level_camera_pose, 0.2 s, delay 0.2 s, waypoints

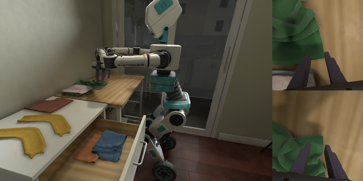R -286 340 1318, -10 99 2, 96 10 -24, 36. L -304 340 1124, -10 99 2, 96 10 -24, 37. Base. Camera 1163, 1 34 94, 100 -3 0
R428585580490599502596510476036 L424585531490599502596510476037 B500500500

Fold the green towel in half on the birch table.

R429592579490599502596511474036 L424592530490599503596510474037
